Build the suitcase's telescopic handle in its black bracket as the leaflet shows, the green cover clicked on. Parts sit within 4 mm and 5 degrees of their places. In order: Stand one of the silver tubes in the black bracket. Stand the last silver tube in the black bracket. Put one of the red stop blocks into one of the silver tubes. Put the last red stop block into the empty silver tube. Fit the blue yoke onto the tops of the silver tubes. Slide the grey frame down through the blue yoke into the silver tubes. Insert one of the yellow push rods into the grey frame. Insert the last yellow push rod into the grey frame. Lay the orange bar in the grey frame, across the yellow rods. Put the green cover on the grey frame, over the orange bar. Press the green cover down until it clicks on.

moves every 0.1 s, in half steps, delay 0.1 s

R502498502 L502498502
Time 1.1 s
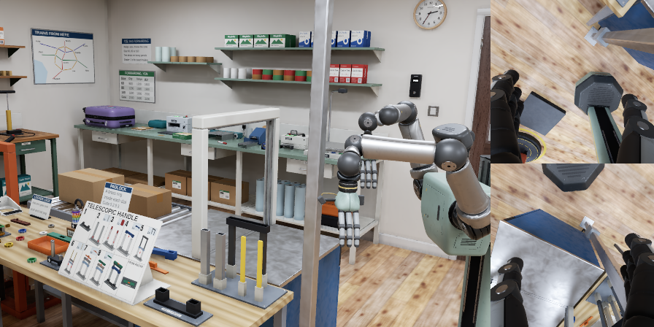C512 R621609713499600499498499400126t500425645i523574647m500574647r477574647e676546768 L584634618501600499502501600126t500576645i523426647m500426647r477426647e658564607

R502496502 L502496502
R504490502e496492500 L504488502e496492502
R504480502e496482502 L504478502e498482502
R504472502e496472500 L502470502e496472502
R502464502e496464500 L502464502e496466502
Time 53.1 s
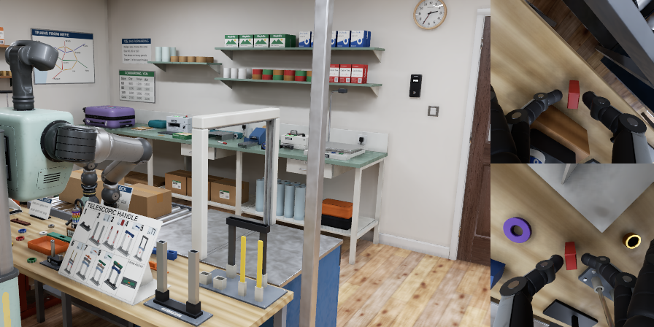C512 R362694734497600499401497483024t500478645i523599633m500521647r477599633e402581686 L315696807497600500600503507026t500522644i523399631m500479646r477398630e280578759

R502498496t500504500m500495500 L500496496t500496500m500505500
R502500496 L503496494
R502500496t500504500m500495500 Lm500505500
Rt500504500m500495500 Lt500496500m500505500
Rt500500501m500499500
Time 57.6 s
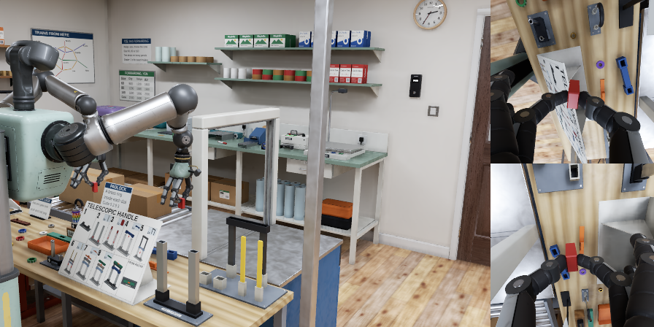C512 R442628696498600497441497419007t500486644i523579645m500511645r477578645e449528630 L353619713497600498577503564008t500515643i523422645m500490645r477414642e292520747

L554502406498484498500
L556504410500484498500e592502460
L556508412500486500500e592504452
L557514415500486500500e589512449
L561518417500486498500e585518447
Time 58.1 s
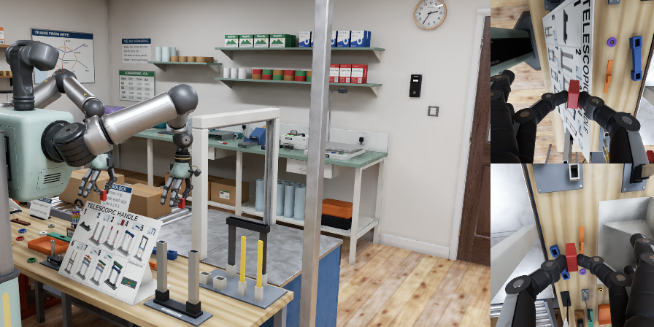C512 R442628696498600497441497419007t500486644i523579645m500511645r477578645e449528630 L369621687497600498567504574008t500515643i523422645m500490645r477414642e318520737

L565524419498488498500e583524443
L567528423498488500500
L559532439500490500500
L554534452500490498500e556544457
L539528469
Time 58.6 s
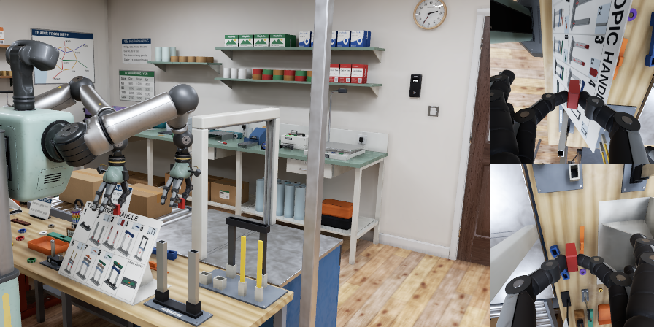C512 R442628696498600497441497419007t500486644i523579645m500511645r477578645e449528630 L387629668497600497558504581008t500515643i523422645m500490645r477414642e340526721

L524520482500496498500
L509510493
hold
hold
L498498500
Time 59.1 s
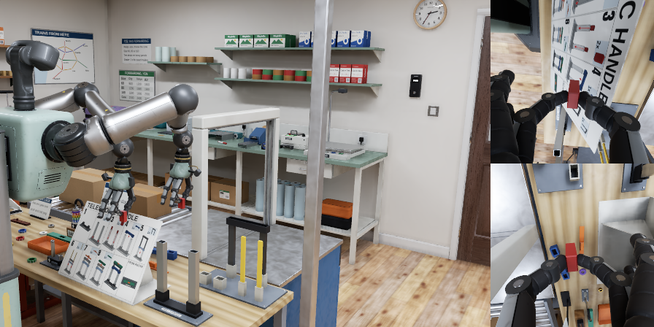C512 R442628696498600497441497419007t500486644i523579645m500511645r477578645e449528630 L392633664498600497556503583008t500515643i523422645m500490645r477413642e346532716

hold
Li500501500m500530483
R496498500
hold
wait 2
B500498500
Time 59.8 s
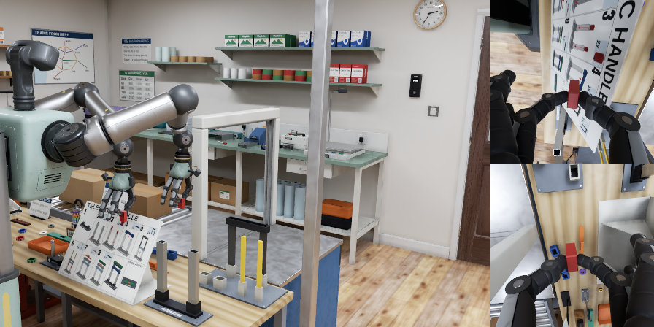C512 R442628696498600497441497419007t500486644i523579645m500511645r477578645e449528630 L392633664498600497556503583008t500515643i523423645m500490646r477413642e346532716

B499492500
B499483500
R500498496 B498473499
B498465499
B497458499
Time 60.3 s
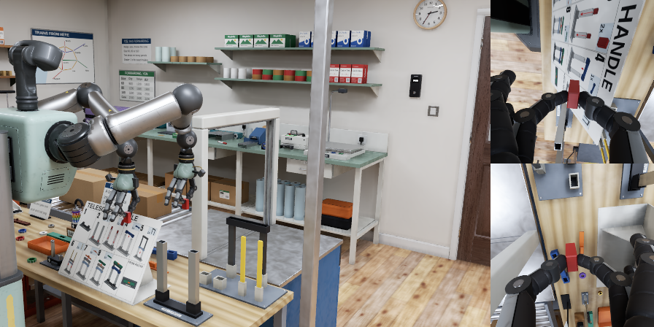C512 R448628691498600497441497419007t500486644i523579645m500511645r477578645e454528625 L398633659498600497556503583008t500515643i523423645m500490646r477413642e351532711

R503500494500498500500 B497453499
B497448499
B496444499
B496441499
B496440499
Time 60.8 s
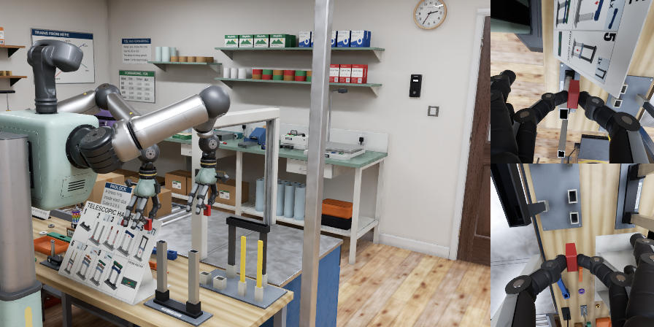C512 R471628673498600497442496419007t500486644i523579645m500511645r477578645e475528608 L421633641498600497556503583008t500515643i523423645m500490646r477413642e372532694

R496496500 L496498500 B496440499
B496442499
B497446499
B497449499
B497455499
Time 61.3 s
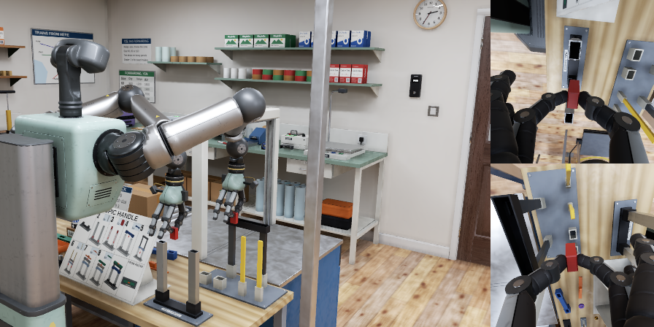C512 R496628652498600497441497419007t500486644i523579645m500511645r477578645e500528588 L446633621498600497556503583008t500515643i523423645m500490646r477413642e397532675

B497462499
B498469499
B499478500
B499486500
hold
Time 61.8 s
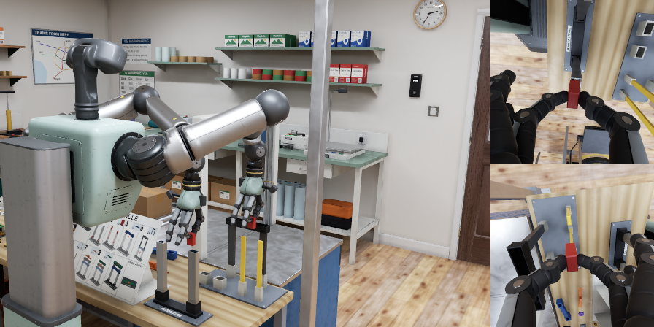C512 R510628641498600497441497419007t500486644i523579645m500511645r477578645e515528576 L460633609498600497557503582008t500515643i523423645m500490646r477413642e413532663

hold
hold
hold
hold
L502500496
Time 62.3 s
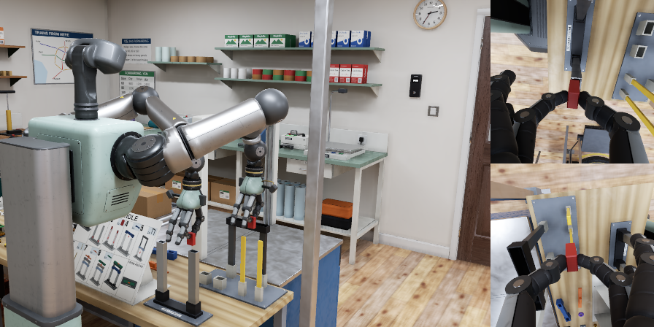C512 R509628641498600497441496419007t500486644i523579645m500511645r477578645e516528575 L459633610498600497557503582008t500515643i523423645m500490646r477413642e414532661

L508510497498500502500
L512520499
L506520499
L498516500
L496516500500498500500
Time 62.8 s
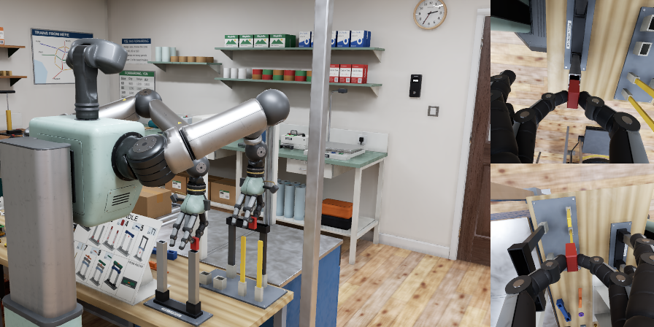C512 R510628641498600497441496419007t500486644i523579645m500511645r477578645e516528574 L462637609497600496557505582008t500515643i523423645m500490646r477413642e416534660

L498516500
L498518500
L496518500
R496498500 L496512500
L498506500
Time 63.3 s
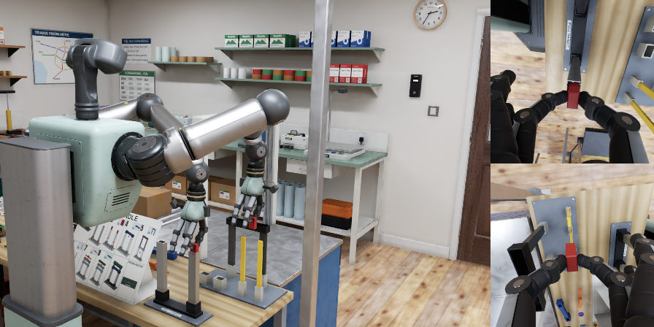C512 R510628641498600497441496419007t500486644i523579645m500511645r477578645e516528574 L462642609497600496556505583008t500515643i523423645m500490646r477413642e417538660

L498502498
hold
hold
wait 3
L494500503
Rt500517492i500499500m500471483 L492500503
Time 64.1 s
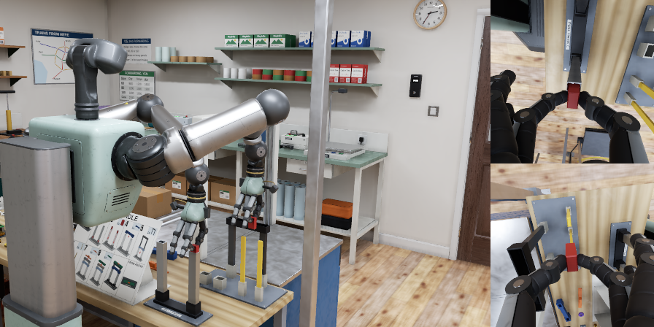C512 R510628641498600497441496419007t500486644i523579645m500511645r477578645e516528574 L462642609497600496556505583008t500515643i523423645m500490646r477413642e417538660

hold
hold
hold
Lt500489495m500517492r500499499
L496500500t500499500m500502500r500499500
Lt500501500m500499500
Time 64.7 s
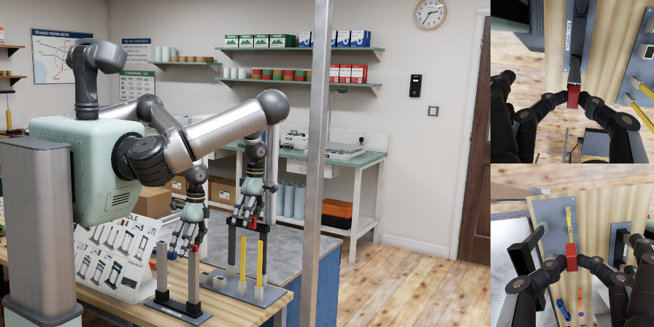C512 R510628641498600497441496419007t500486644i523578645m500511645r477578645e516528574 L461643609497600496556505583008t500515644i523423645m500489646r477414642e417538660

Lr500499499
Lt500501499m500500499
Lm500500499
Lt500505500i500498499m500496500r500498499
Lt500508501i500488494m500492500r500492495
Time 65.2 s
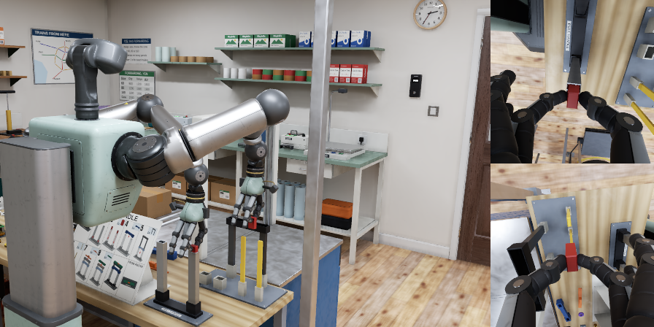C512 R510628641498600497441496419007t500486644i523578645m500511645r477578645e516528574 L461643609497600496556505583013t500517643i523423645m500487646r477414642e417539661

Li500486492r500488492
Lt500504501i500483490r500492494
Lt500500501i500485490r500495496
L498500500i500489492m500499501r500496497
L498496500i500494495
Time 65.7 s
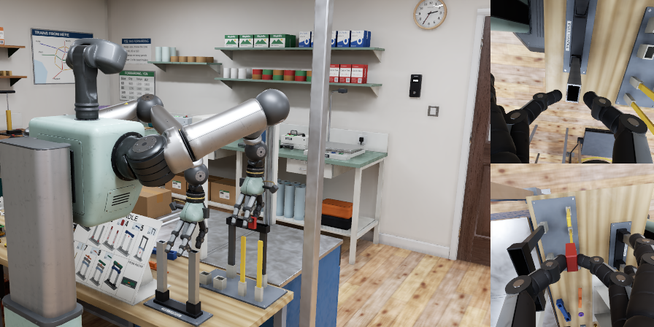C512 R510628641498600497441496419007t500486644i523578645m500511645r477578645e516528574 L461643609497600496556505583027t500523645i523402633m500479646r477405636e417539661

L498484500r500496497
L497476508t500504500i500497497m500497500r500496496
L498474524t500506500m500494500r500496496
L498474548m500495500
L496474570500498500500i500496496r500498498
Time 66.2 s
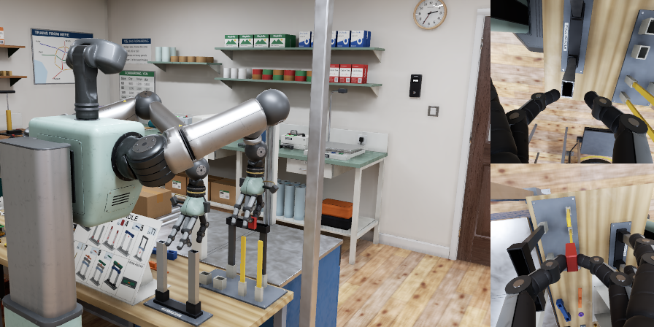C512 R510628641498600497441496419007t500486644i523578645m500511645r477578645e516528574 L462638613497600496556505583034t500526645i523400632m500475647r477402633e415536662

L495474586500496500500
L492474598500496500500
L490476599r500494495e454478542
L488482599500496500500e455480538
R486498497 L486486599r500493494
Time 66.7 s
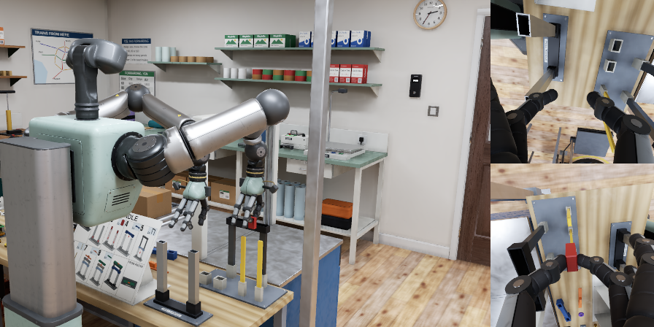C512 R510628641498600497441496419007t500486644i523578645m500511645r477578645e516528574 L460632638497600496554505584038t500528645i523400632m500473647r477402633e404531674

R462498493 L482492599502496498500r500497497
R437498489 L477496600502496498500
R415498485 L476500598500496500500
R401496484 L473506600500496500500
R399498483498498502500 L472510596502496500500
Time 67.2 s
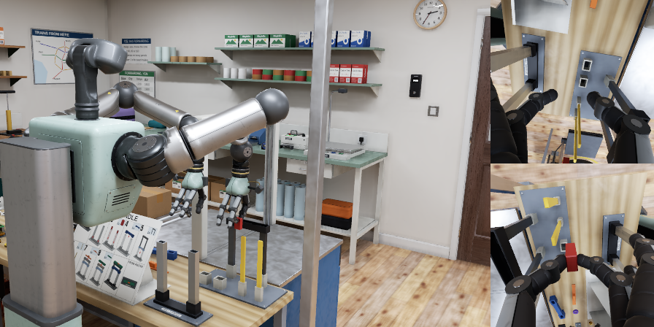C512 R495628638498600497441497419007t500486644i523578645m500511645r477578645e516527575 L455631666497600496550505586038t500528645i523400632m500473647r477397629e391529685

R397500483e485492533 L470514594502496498500
R395500481e481490537 L466520593500496498500
R397498481500500502500e480494540 L462526591500496500500
R395500481e476496548 L460532591502494500500
R399502483500498502500 L460534587
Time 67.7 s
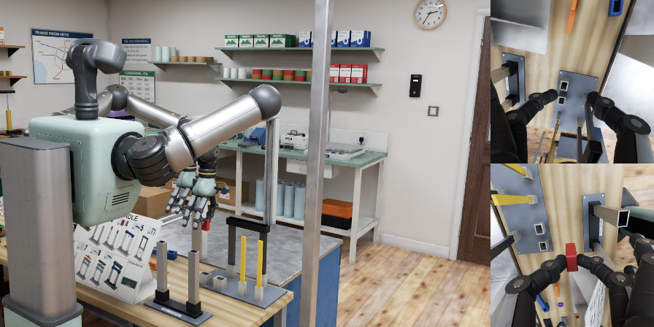C512 R467628634497600497442496419007t500486644i523578645m500511645r477578645e512525583 L447637692498600496547505588038t500528645i523400632m500473647r477397629e381532692

R397504481 L457540585502496500500
R399504481 L455544578502496500500e472540524
R405508482 L454548574500496498500e470548526
R421510485498500502500 L452552570500496498500e470558526
R443512491 L450556566502496500500e472556522
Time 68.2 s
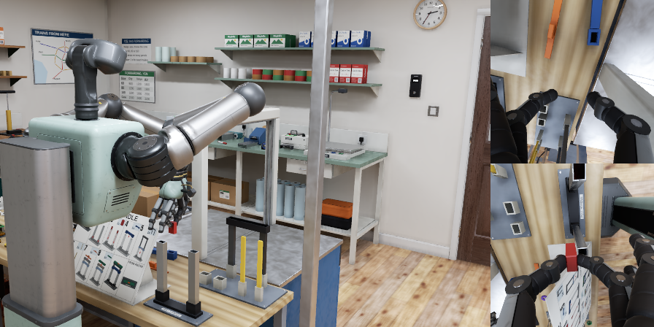C512 R441630630497600496443495418007t500486644i523578645m500511645r477578645e501525600 L435650715498600496544504590038t500528645i523400632m500473647r477397629e372541699

R464510493 L451562562502496500500e474556518
R485506493 L451564556502496500500e479558514
L449568552502496500500
L450568546502496498500
L452568540e483558507
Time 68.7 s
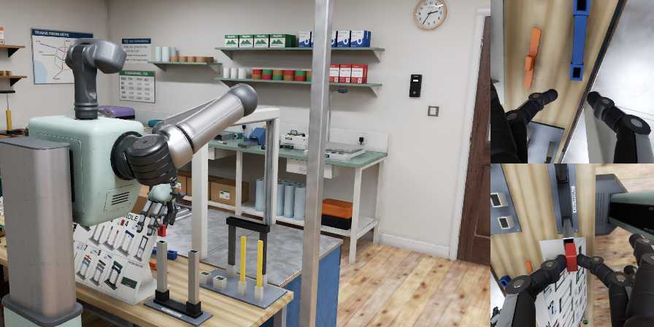C512 R434632629496600496443494418007t500486644i523578645m500511645r477578645e496526607 L421668731498600496540504591038t500528645i523400632m500473647r477397629e365556704

R500498498 L455564534502498500500e490558503
L468548523500498500500
L477532514
L488518505
L494506499
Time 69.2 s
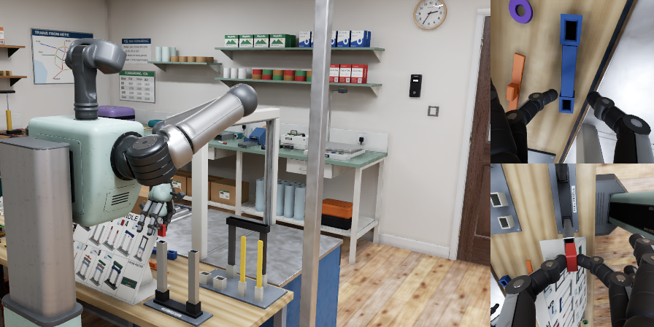C512 R434632629496600496443494418007t500486644i523578645m500511645r477578645e496526606 L411682739498600496539504592038t500528645i523400632m500473647r477397629e361567705

hold
hold
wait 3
L504496496
L504496494
hold
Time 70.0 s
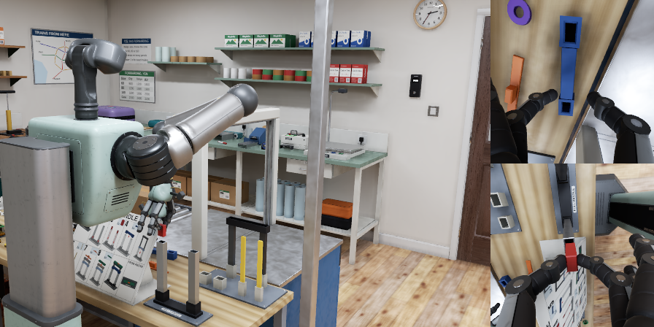C512 R434632629496600496443494418007t500486644i523578645m500511645r477578645e496526606 L411683739498600497539504592038t500528645i523400632m500473647r477397629e361568705

hold
hold
R498510500 L490510495
R498522502502498498500 L483524490
R498522502 L485534491
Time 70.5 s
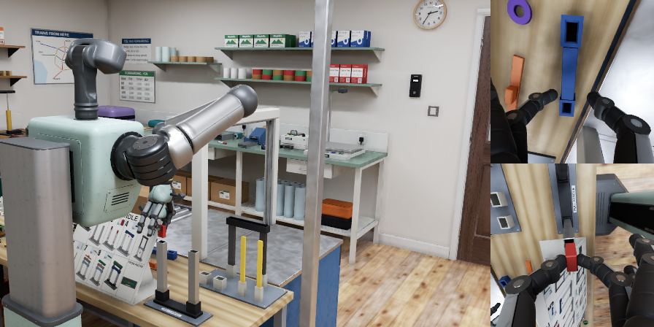C512 R434634630496600496443495418007t500486644i523578645m500511645r477578645e496527607 L410684738498600497539504592038t500528645i523400632m500473647r477397629e361569705

R498516500 L491540493
R500514498 L498542496
R500518496 L500544496
R500520496 L500538496
R500518496 L500530496e509536489
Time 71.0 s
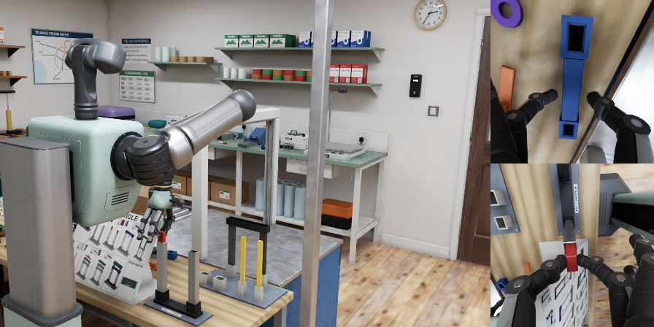C512 R434639630497600496443496418007t500486644i523578645m500511645r477578645e495530610 L409696737498600496539504592038t500528645i523400632m500473647r477397629e362576703

R500512498 L498516498
R498506498
hold
R500500496
hold
